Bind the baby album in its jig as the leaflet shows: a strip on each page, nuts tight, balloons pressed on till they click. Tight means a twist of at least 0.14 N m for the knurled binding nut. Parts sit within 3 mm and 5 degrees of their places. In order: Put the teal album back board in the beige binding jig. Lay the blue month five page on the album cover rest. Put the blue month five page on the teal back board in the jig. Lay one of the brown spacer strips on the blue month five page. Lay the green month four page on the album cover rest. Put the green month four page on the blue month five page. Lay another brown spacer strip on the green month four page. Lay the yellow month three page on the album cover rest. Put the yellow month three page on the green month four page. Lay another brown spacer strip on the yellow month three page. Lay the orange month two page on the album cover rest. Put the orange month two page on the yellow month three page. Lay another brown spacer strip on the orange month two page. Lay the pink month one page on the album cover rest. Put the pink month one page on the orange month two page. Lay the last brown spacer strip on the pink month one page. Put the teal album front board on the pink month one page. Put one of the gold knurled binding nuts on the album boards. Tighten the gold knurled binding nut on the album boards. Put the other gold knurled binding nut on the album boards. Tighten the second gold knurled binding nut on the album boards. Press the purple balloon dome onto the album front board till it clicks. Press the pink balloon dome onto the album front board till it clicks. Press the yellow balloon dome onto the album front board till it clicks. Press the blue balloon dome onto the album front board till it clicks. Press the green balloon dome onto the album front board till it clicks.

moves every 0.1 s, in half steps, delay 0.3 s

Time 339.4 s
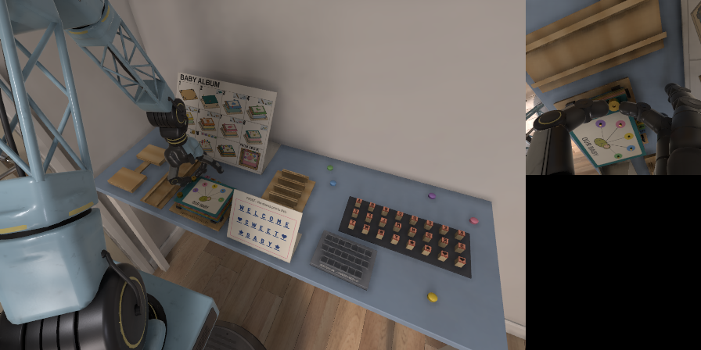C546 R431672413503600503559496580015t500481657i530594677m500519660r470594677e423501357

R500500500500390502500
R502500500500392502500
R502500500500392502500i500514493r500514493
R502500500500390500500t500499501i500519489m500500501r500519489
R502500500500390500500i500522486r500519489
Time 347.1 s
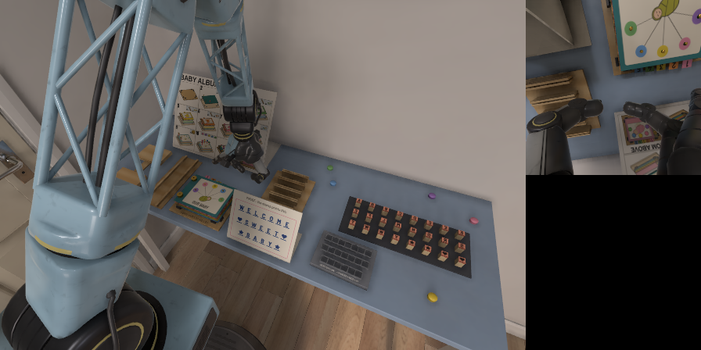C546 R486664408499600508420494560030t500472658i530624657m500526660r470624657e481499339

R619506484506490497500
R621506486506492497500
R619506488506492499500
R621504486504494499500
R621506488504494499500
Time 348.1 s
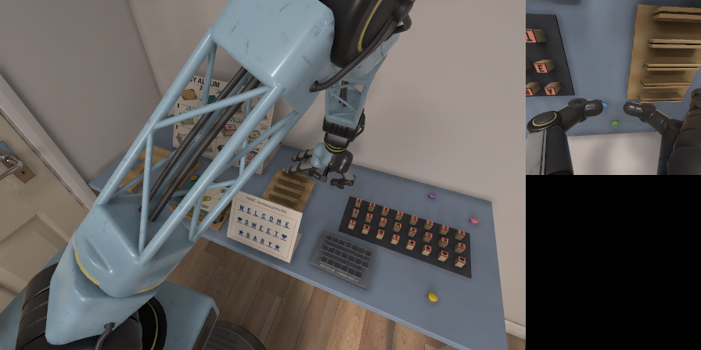C546 R551667402500599517411492545030t500472658i530624657m500526660r470624657e519514318

R620508490502500498500
R620508490
R618508490
R618508490
R618508490
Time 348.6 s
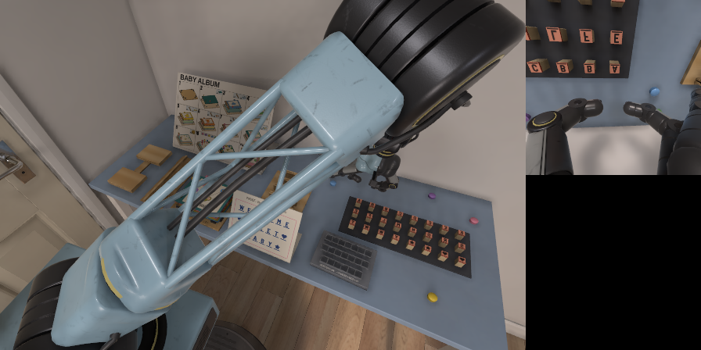C546 R584669399500598518410492544030t500472658i530624657m500526660r470624657e534528311

R618508490502500498500
R616508492
R610508493500500498500
R600508496
R575506496
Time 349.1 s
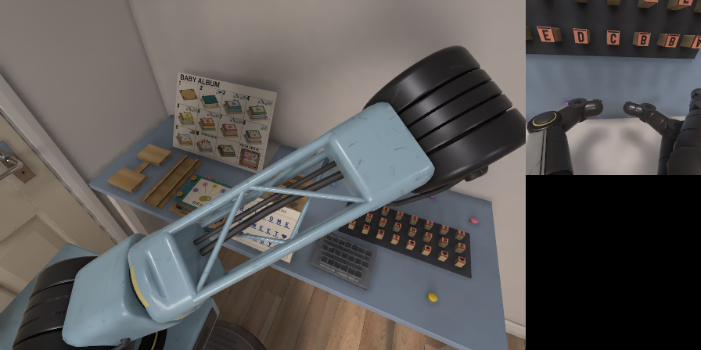C546 R616670396499598519410491543030t500472658i530624657m500526660r470624657e545548310

R549502499
R526500500
R514500500
R508500501500500498500
hold
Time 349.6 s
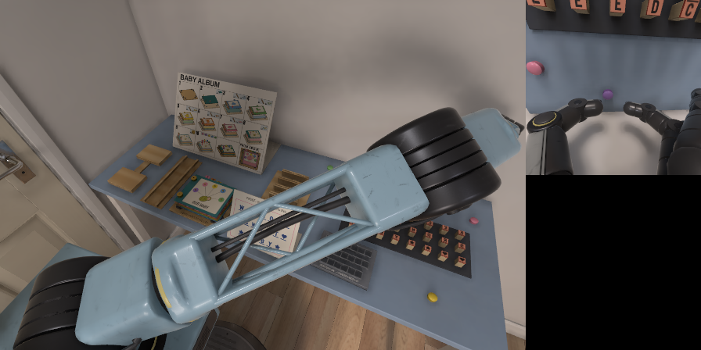C546 R634672395499598519410491543030t500472658i530624657m500526660r470624657e550563313

hold
hold
hold
R502518502
R501538506
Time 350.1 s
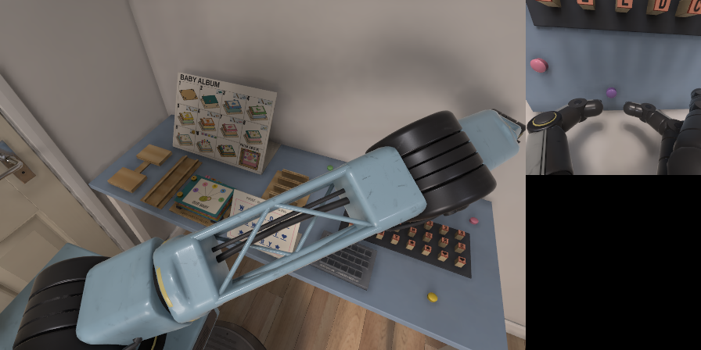C546 R635672395500598519410492543030t500472658i530624657m500526660r470624657e550564314

R501546506500498500500
R501538504500498498500
R502528502
R500522502
R500514500
R498506500
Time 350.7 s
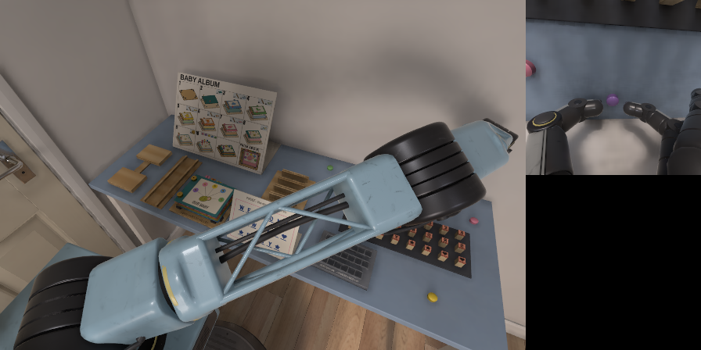C546 R635681396501598519410492542030t500472658i530624657m500526660r470624657e551571316

Rt500499501
hold
Rt500500501m500498500
R498500500m500498499
R498498500t500502500i500496504m500495498r500496503
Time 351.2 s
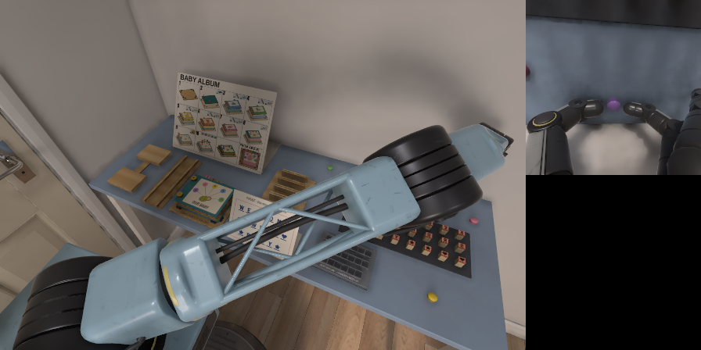C546 R636682396501598519410493542029t500473657i530624657m500525660r470624657e551571316

R498498500t500504499i500493506m500493497r500493506
Rt500505498i500493506m500493497r500492506
Ri500492506m500494498r500492506
Rt500504499i500492506r500492506
Rt500500502i500508493m500501503r500509493
Rt500503502m500499503
Rt500500501i500509493m500500502r500509493
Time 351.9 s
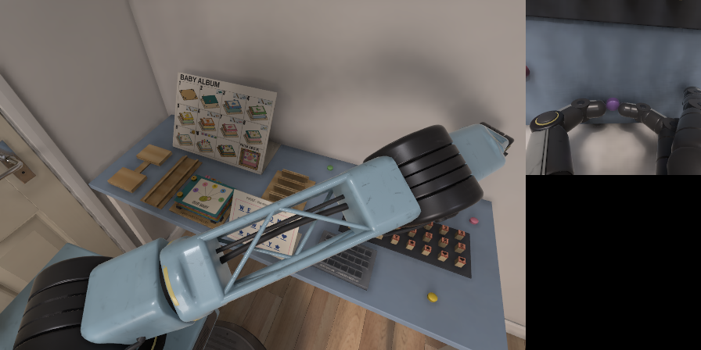C546 R635682396501598519410493542015t500477656i530614665m500516657r470613666e551571316

Rt500502499i500498501m500496499r500498501
R500500502i500493506r500493506
Rt500503499i500492506m500495498r500492506
Ri500492506r500492506
Rt500503499i500493505
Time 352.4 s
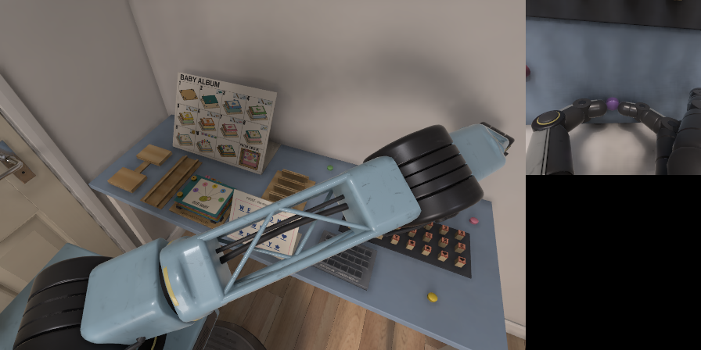C546 R635682396501598519410493542015t500478657i530620661m500517659r470620661e551571316

Ri500493505r500494504
Rt500503499r500495503
R496498499i500498501r500498502
R474488500i500501499r500502499
R447474501t500503499i500504497m500495498r500504497
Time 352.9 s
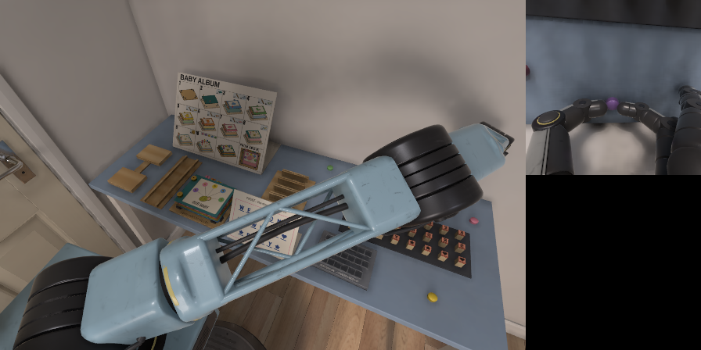C546 R635682397501598519410492542013t500479657i530611668m500516659r470610668e551571316

R423458502r500504497
R409452502t500504499m500494498r500503498
R398450504t500505498m500493497r500501499
R392450505i500500501m500492496r500499501
R386452507t500506497i500499501m500491495r500498501
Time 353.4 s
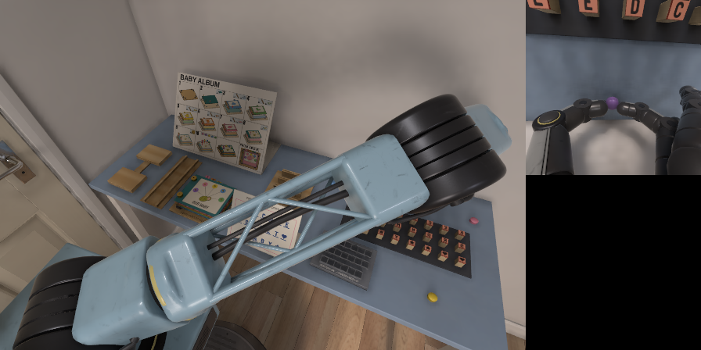C546 R620674397502598519410493543013t500479658i530613666m500515659r470614666e547552312

R382456508
R380458508t500507497i500500499m500489495r500498501e451422491
R380462508i500499501m500488494r500498501
R382466508t500508496i500497502
R380470510t500509496i500496503m500487493r500498502
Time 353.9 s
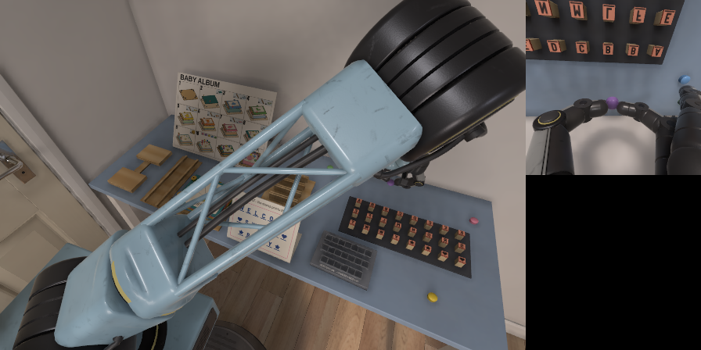C546 R590662399502598519410493543013t500479658i530612667m500515660r470612667e533527309

R376474509
R376478509t500510495i500498501m500485492r500497502
R375482511
R375486511t500511494i500498501m500484491
R376492509498500500500i500497502m500483491r500498501
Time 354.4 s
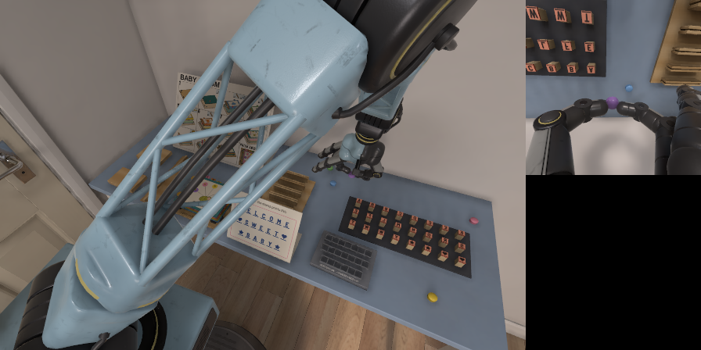C546 R557655400502598519410493543012t500480659i530609669m500515660r470609669e517509311

R376496509
R376502509t500512493i500496502m500482489r500497502
R376504509
R376508509t500513492i500497501m500480488r500497502
R376510507498500500500
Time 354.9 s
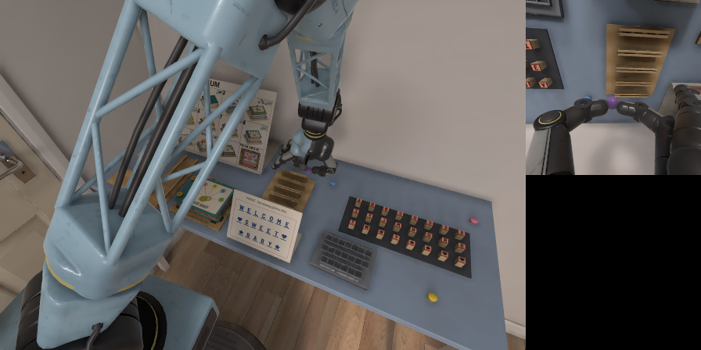C546 R523653403502598519410494543012t500480659i530605671m500515660r470606671e499498318

R376512505t500514492i500498501m500479487r500497501e445486533
R376514505498498498500e462492525
R376514505t500515491i500497502m500478486r500497501e470498526
R376514503e470500528
R377514501498500498500t500516490i500497502m500477485r500497502e474504531
